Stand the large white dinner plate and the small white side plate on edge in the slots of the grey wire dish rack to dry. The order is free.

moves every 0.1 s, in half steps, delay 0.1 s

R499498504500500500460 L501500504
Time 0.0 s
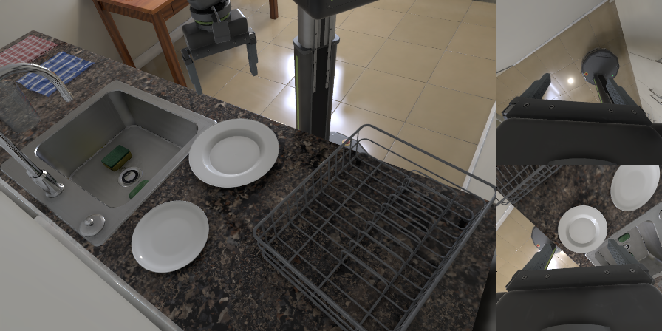C551 R476604390500600500406500466110e430555446 L656612472500600500406500466110e667509526

R499510504497498503460e501494502
R499528502492496509460e504484505
R498546501486494515500e501494502
R498564499481490518500e488548489
R495574497477486520460e483594484
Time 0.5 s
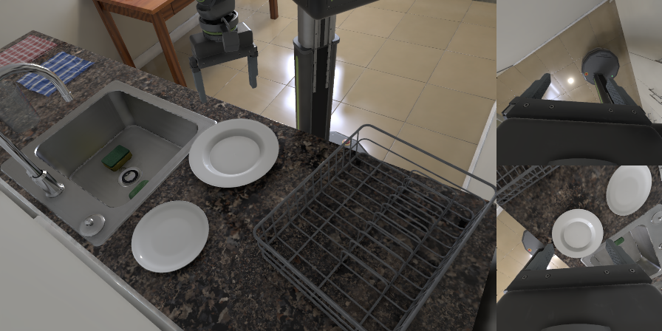C551 R476614389490599490408487462087e429557445 L657612472500600500406500466110e667509526

R493576496473486523465e482610489
R489574497473486521500e489600497
R487570500473484521500e491598511
R485568505470484520500e492596521
R484568509470484518500
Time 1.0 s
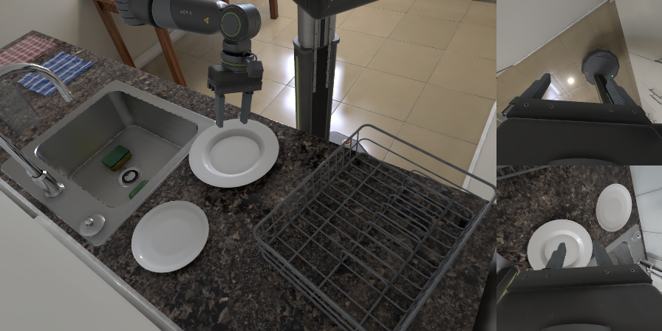C551 R473636388474589463420459457052e425584447 L656612472500600500406500466110e667509526

R481564514472482517500
R479560519472482517500
R478554525471482515500
R477548534469482516500
R477538541469484516500
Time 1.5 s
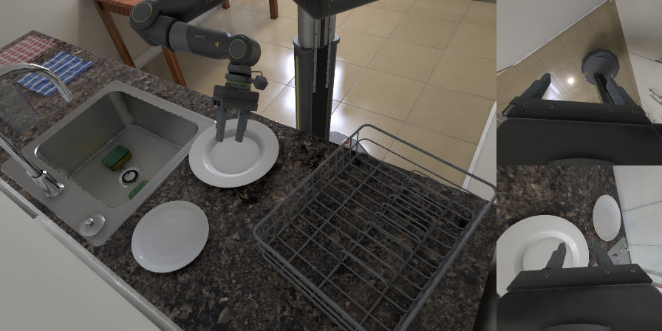C551 R468653394471571436435436458052e423606470 L656612472500600500406500466110e667508526

R481528548470484518500
R487516552470484518500
R490508557470486518500
R496500562470486520500
R504492568471486521500
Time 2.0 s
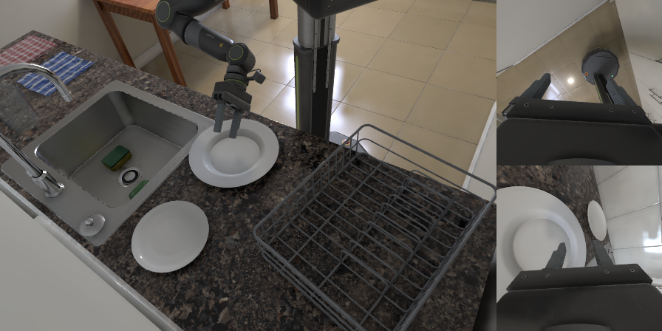C551 R464658409472545415453417471052e432618509 L656612472500600500406500466110e667508526

R516488573473486523500
R528488577477486526500
R542496577481486527500
R558506572487486527500
R567526561497486526500
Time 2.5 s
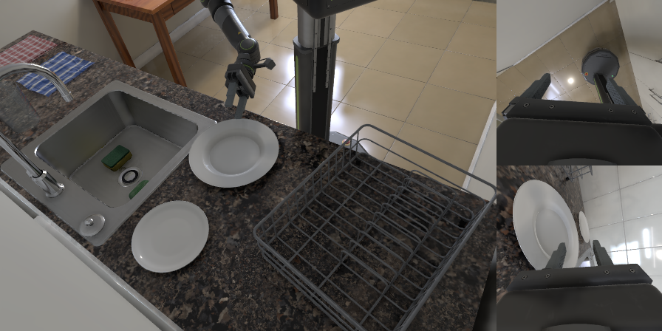C551 R474657429476522405478404483052e467622548 L657612472500600500406500466110e667508525

R569546548507484523500
R558552532512486517500
R541548519512488511500
R521532508508492506500
R505514503
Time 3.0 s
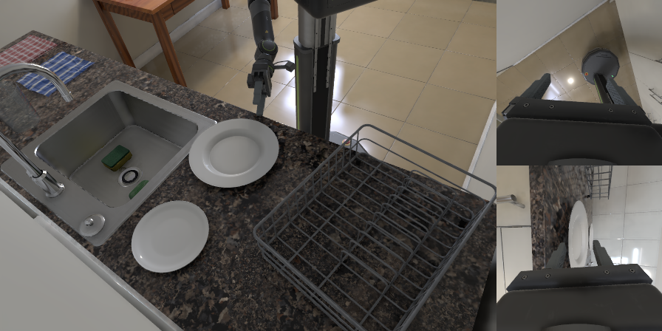C551 R488668438482527405496404473052e495624556 L657612472500600500406500466110e667508525

hold
hold
hold
hold
R498498499
R496498499
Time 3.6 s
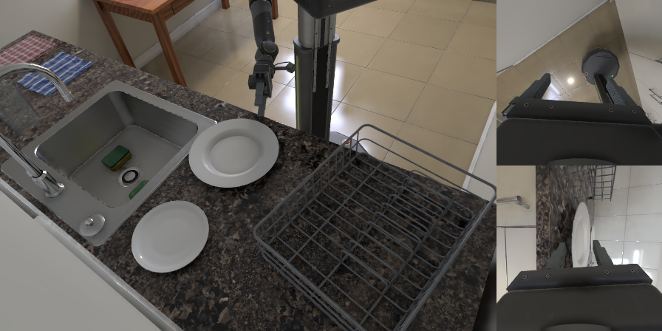C551 R488669438483527405496404473052e495624556 L657612472500600500406500466110e667508525

hold
hold
R498500499
R497504490
R496510480502500499500
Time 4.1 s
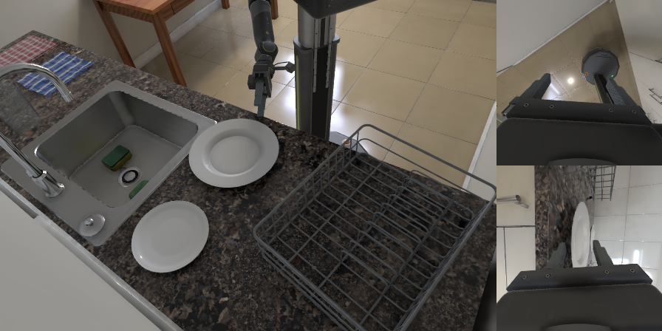C551 R487669437483527405496404473052e494625555 L657612472500600500406500466110e667508526

R494514473
R492512467
R492508467
R493502469499500498500
R493500471
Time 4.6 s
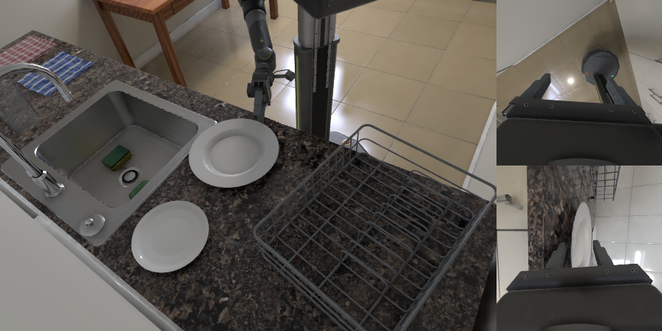C551 R486671429483528405495404473052e486632548 L657612472500600500406500466110e667508526

R493500471500500500500
R494500475
R494500481
R497500490
hold
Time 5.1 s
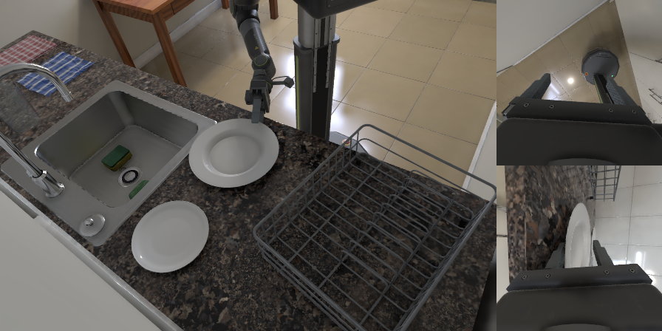C551 R485672422483528405495404473052e480637543 L657612472500600500406500466110e667508526

R499500502
R499500502500500500460
R498500501500500500460
R498500501500500500460
hold
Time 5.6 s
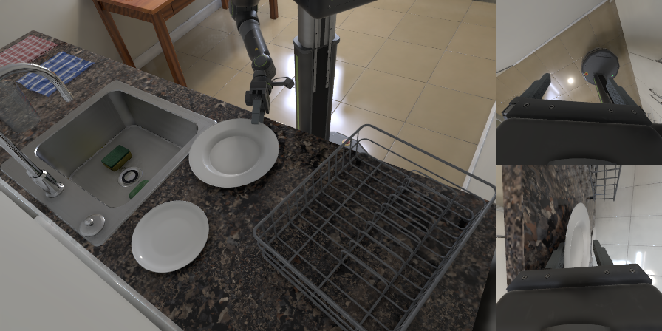C551 R485672422483528405495404472049e480637542 L657612472500600500406500466110e667508525

R499500502500500500460
R499498502500500500466
hold
hold
hold
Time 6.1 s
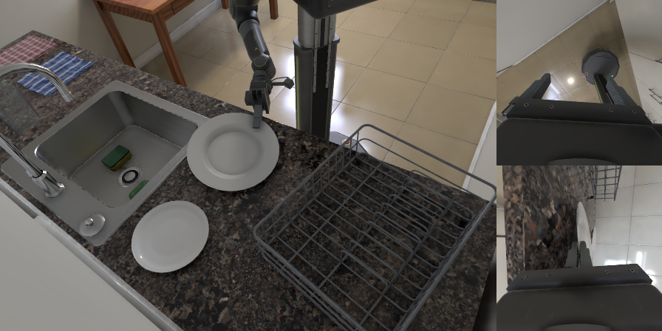C551 R485672422483528406494404472003e480636543 L657612472500600500406500466110e667508526

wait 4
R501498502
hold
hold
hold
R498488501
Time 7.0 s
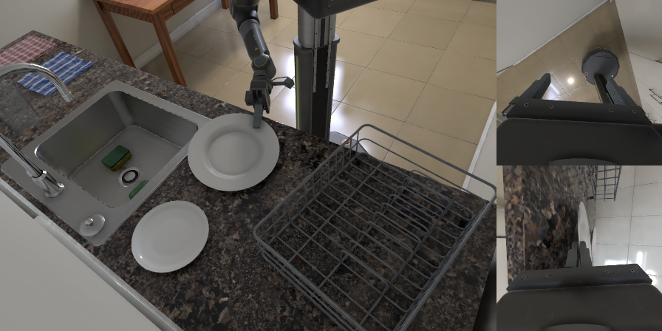C551 R485672422483528406494404472003e480636543 L657612472500600500406500466110e667508526

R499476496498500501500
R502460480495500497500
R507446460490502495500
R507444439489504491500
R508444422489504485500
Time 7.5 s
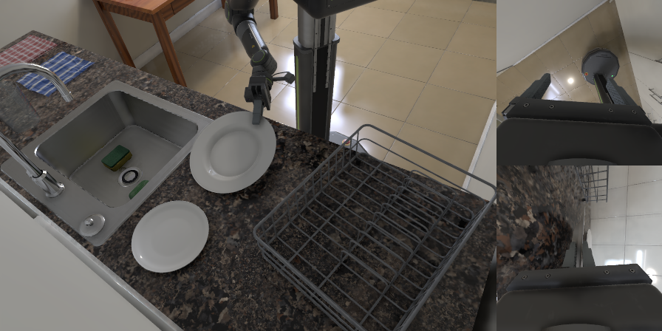C551 R486661414483526405489404476012e474641535 L657612472500600500406500466110e667508526

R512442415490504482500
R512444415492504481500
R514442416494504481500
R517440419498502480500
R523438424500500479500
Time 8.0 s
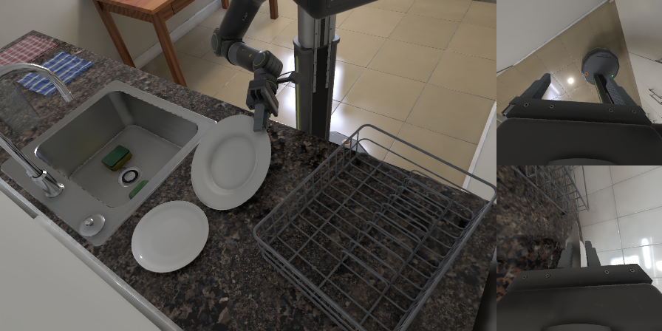C551 R490646390485524404470406482026e461652502 L657612472500600500406500466110e667508526

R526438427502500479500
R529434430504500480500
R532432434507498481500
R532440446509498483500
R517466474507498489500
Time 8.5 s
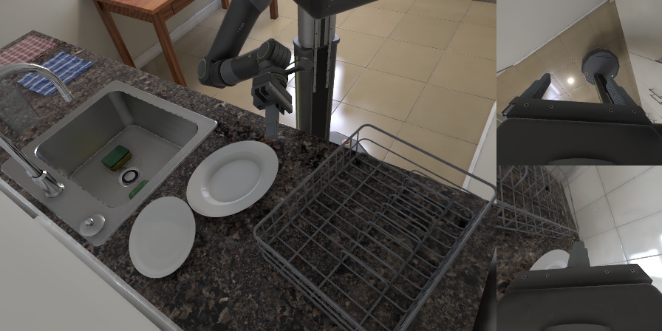C551 R498629370491531405453415476000e455649462 L657612472500600500406500466110e667508526

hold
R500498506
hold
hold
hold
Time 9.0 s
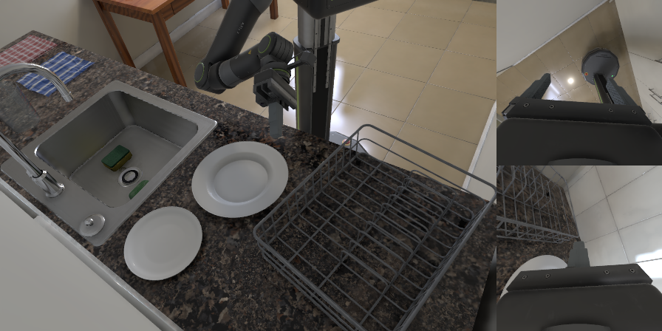C551 R499627370492532406452416475000e455648460 L657612472500600500406500466110e667508526

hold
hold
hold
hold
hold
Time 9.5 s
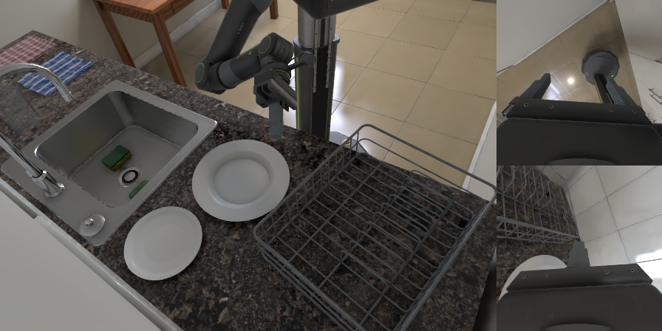C551 R499627370492532406452416475000e455648460 L657612472500600500406500466110e667508526

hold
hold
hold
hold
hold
